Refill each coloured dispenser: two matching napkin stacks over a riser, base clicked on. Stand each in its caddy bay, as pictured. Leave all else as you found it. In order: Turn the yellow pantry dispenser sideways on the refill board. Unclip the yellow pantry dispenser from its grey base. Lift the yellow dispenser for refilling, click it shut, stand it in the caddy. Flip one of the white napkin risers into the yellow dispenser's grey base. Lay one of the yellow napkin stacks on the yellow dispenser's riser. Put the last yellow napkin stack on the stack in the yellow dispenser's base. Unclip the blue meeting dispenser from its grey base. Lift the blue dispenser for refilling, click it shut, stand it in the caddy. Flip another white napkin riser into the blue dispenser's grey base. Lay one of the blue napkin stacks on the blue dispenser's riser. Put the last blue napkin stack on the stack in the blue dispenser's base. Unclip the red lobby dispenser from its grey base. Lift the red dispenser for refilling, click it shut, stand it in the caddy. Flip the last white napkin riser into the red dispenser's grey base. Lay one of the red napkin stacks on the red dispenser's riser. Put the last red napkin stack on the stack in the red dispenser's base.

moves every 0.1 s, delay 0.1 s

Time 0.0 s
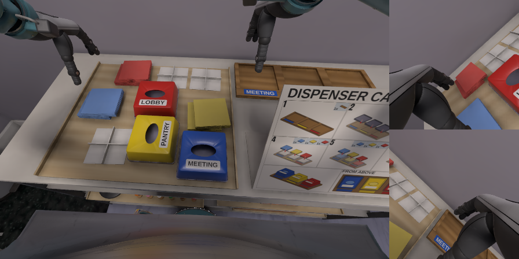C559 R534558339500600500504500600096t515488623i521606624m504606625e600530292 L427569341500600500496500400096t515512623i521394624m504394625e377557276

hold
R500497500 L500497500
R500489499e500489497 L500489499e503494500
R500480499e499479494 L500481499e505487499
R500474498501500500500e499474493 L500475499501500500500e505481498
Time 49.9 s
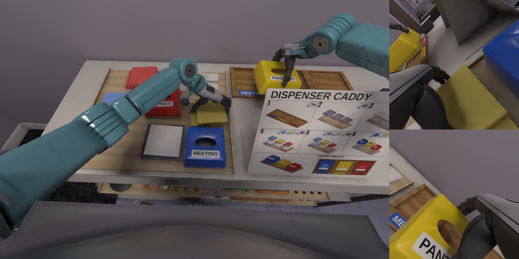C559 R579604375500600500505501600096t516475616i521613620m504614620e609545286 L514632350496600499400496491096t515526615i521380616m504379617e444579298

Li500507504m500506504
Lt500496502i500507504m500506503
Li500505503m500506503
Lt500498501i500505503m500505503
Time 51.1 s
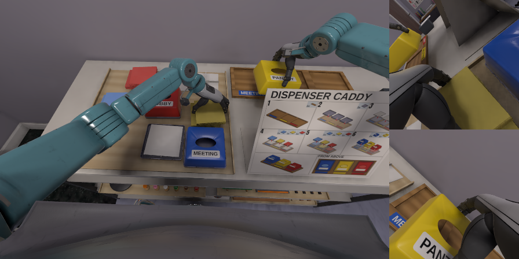C559 R579604375500600500505501600096t516476616i521613620m505614621e609545286 L513632350496600499400496491096t515519619i521391622m504392624e444579298

Lm500503501
Lm500503500
hold
L500499500
L498485499500498500500
L496464497500496500500
L490457493500492500500
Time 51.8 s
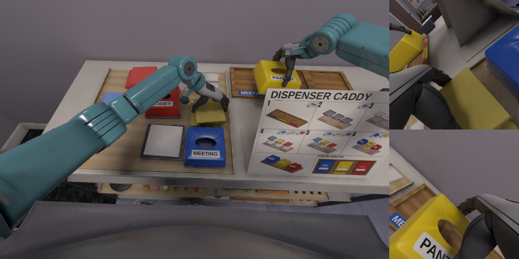C559 R579604375500600499505501600096t516476616i521613620m505614621e609545286 L513628349496600499401496489096t515518619i521392622m504392624e443579298

L484465489500486500500
L480478486500482500500
L479487485499480500500t499498501
L478494485499480500500
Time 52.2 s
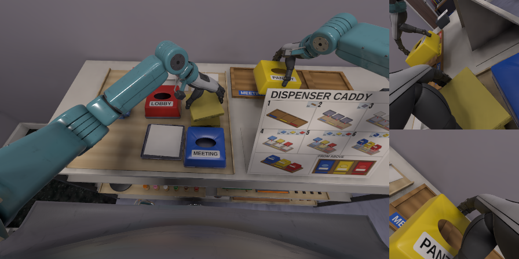C559 R579604375500600500504501600096t516476616i521613620m505614621e609545286 L505614344496600499406496465096t515519619i521392622m504392624e428582296

L478498486500481500500
L479499486500481500500t499495501i500506503m500504502
L479500485499481500500
L479500485499481500500
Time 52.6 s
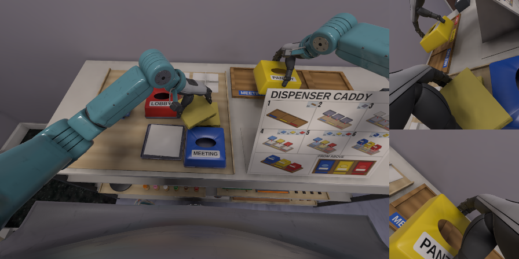C559 R579604375500600499504501600096t516476616i521613620m505614621e609545286 L496613338497600498420496440096t515518619i522391623m504393625e419587289

L479500485500480500500
L479500486500480500500
L479500485500481500500
L479500485499481501500
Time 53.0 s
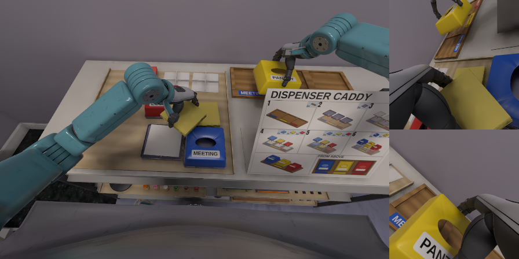C559 R579604375500600499504501600096t516476616i521613620m505614621e609545286 L487613331498600497441497419096t515518619i522392623m504394625e413591282

L479500485499481501500
L479501485500481500500
L478501485500481500500
L478501486500481501500e492504488
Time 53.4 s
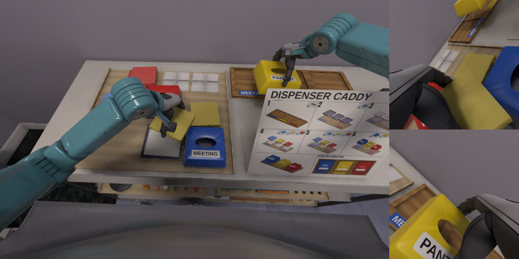C559 R579604375500600499504501600096t516476616i521613620m505614621e609545286 L477613325499600497466497406096t515518619i522392623m504394625e409594275

L479502486500481501500t501496501i499507502
Rm499498500 L482513487500483500500
L485526489499486500500
L490524493499491501500
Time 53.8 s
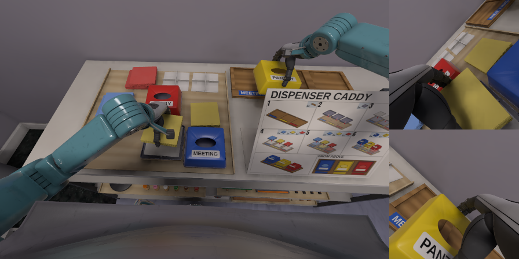C559 R579604375500600500504501600096t516476616i521613620m504614620e609545286 L470619320500600496491496400096t516518619i521393623m504394625e405597268

L496511497
hold
L500500500
hold
L500504500
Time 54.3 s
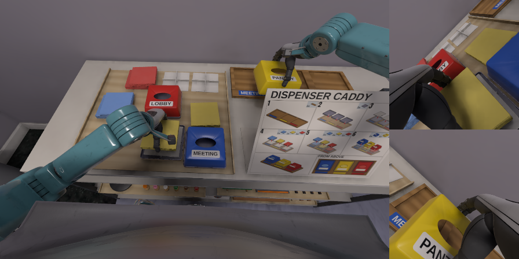C559 R579604375500600500505501600096t516476616i521613620m504614620e609545286 L468622319500600496494496400096t516518619i521393623m504394625e405598266

L500517501
L501526501500499500500
L500523500
L501515500t498496501
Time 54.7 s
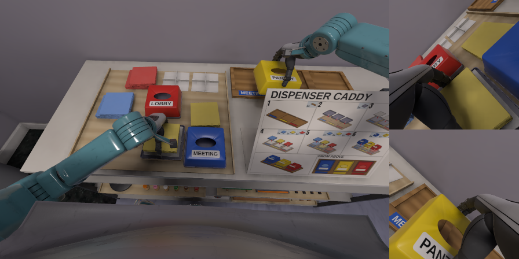C559 R579604375500600499505501600096t516476616i521613620m504614620e609545286 L469630319499600496495496400096t516518619i521393623m504394625e405599263

L500507500
hold
L500502500500500500500
L500501500
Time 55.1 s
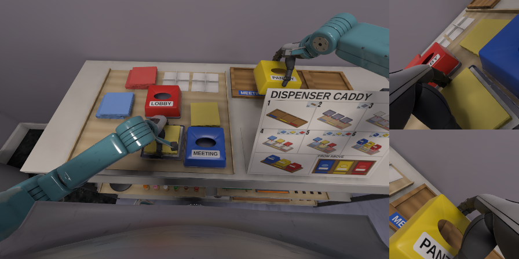C559 R579604375500600500505500600096t516476616i521613620m504614620e609545286 L469631319500600497495497400096t515518619i521393623m504394625e405599262

Lt500496501i500505501m501502500
Lt500498501i500502501m500501500
Lt500501500i500499500m499500500
Lt500501499i500499499m500499500
L500501500t498501499i500500499m500498499
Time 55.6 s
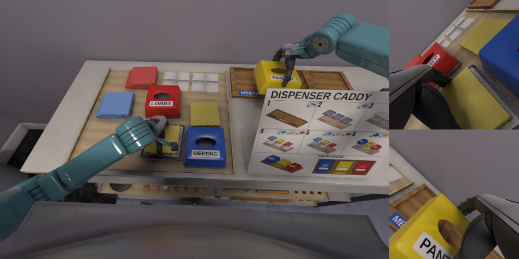C559 R579604375500600500505501600096t516476616i521613620m504614620e609545286 L469631319500600497495497400096t515520619i521391623m504393625e405599262

Lt500502499i500499499m500497499
Lt501503498i500496498m500496498
Lt503510494i500488492m500486491
Lt501509494
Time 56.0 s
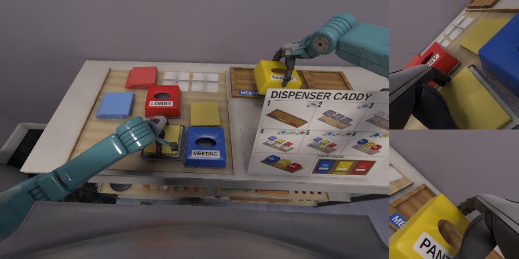C559 R579604375500600499505501600096t516476616i521613620m504614620e609545286 L469632319500600496495496400096t516526616i521386619m504386621e405599262

Lt499504497m500492494
Lt499498500
hold
hold
hold
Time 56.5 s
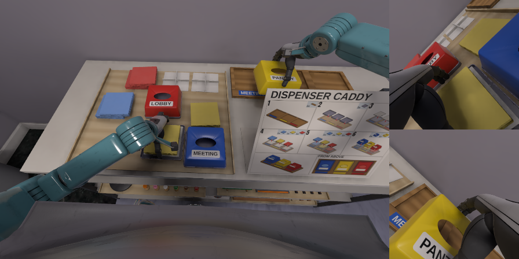C559 R579604375500600500505501600096t516476616i521613620m504614620e609545286 L469632319500600496495496400096t514527614i521379614m504378615e405599262

L500480500e500496510
L501461501500501500500e502493519
L505456504500505500500
L509463507500511500500
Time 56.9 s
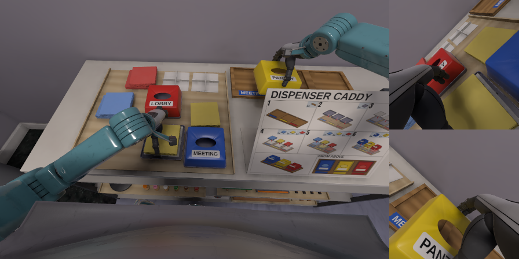C559 R579604375500600500505501600096t516476616i521613620m504614620e609544286 L470619320500600497492497400096t513527614i521379614m504378615e406597268

L513478510500515500500
L516492513499518500500
L518498514499520500500
L518499514500520500500
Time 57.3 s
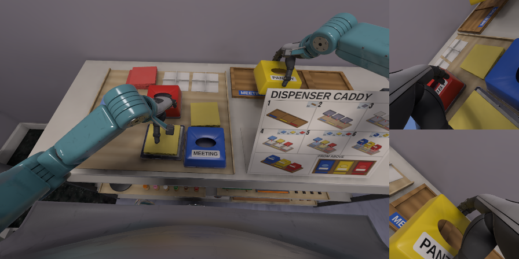C559 R579604375500600500505501600096t516476616i521613620m504614620e609544286 L476613325498600496467496406096t513527614i521379614m504378615e408593276

L518500514501519500500
Rm501498500 L518500514500519500500
L518500514500520499500
L518500514500520499500
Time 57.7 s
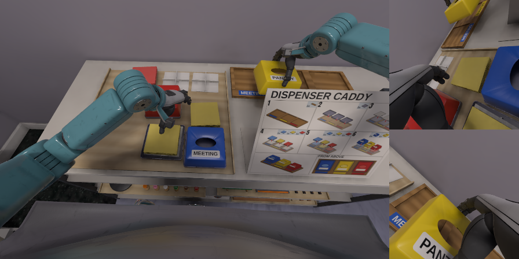C559 R579604375500600500505501600096t516476616i521613620m505614620e609544286 L484613331497600497441496419096t513527614i521379614m504378615e410590282

L517500514500519499500
L517500514500519500500
L518500514500520500500
L518500514500520499500
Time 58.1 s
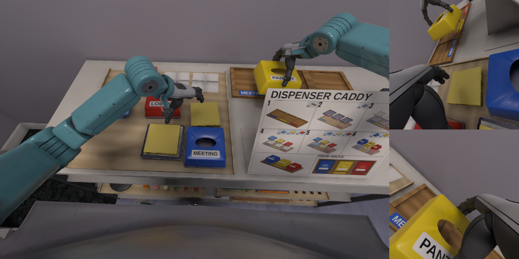C559 R579604375500600500505500600096t516476616i522613620m505614620e609544286 L491613337496600497420495440096t513527614i521379614m504378615e415586289

L518500514500519499500
L517500513501519500500
L517500513501520500500
L518500514500520499500
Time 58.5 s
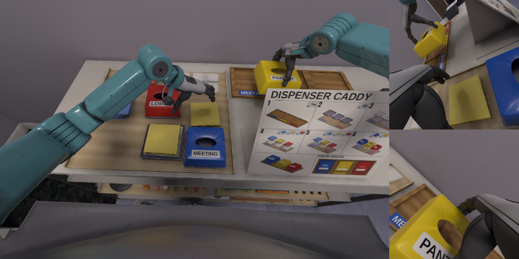C559 R579604375500600500505500600096t516476616i522613620m505614620e609544286 L499613343496600499406496465096t513527614i521379614m504378615e423581295

L518503514500519499500
L517509514500519500500
L514523511500516500500
L511533508501512500500
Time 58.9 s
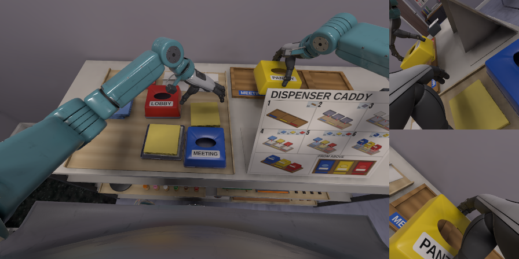C559 R579604375500600500505500600096t516476616i522613620m505614620e609544286 L506618348496600499400496492096t513527614i521379614m504378615e434577300

L505525504501506500500
hold
hold
L500500500
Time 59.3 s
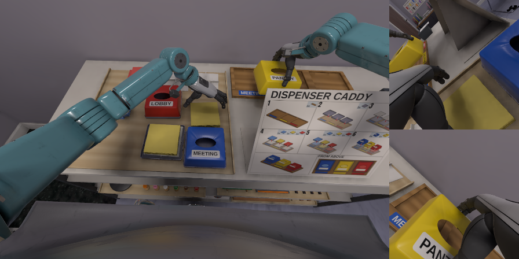C559 R579604375500600500504500600096t516476616i522613620m505614620e609545286 L507624350496600500400496497096t513527614i521379614m504378615e437577300

hold
hold
L500514500
L500527501
L500529500
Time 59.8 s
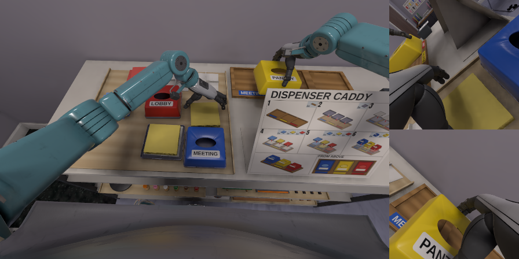C559 R579604375500600500505500600096t516476616i522613620m505614620e609544286 L507628350496600500400496497096t513527614i521379614m504378615e438578299

L500523500
L499513500
hold
L500501500
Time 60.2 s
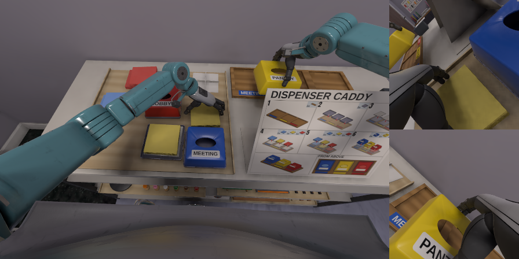C559 R579604375500600499505501600096t516476616i522613620m505614620e609544286 L507636350496600500400496497096t513527614i521379614m504378615e440580298

hold
hold
Lt502496503i500504504m500505504
hold
Li500506504m500505504
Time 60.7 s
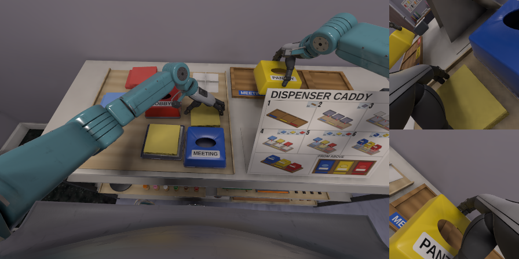C559 R579604375500600500505501600096t516476616i522613620m505614620e609544286 L507637350496600500400496497096t514526614i521379615m504379616e441580298

Li500509505m500505503
Lt500498501i500508504m500505503
Lt500498501i500506504m500505503
Lt500497502i500504503m500505503
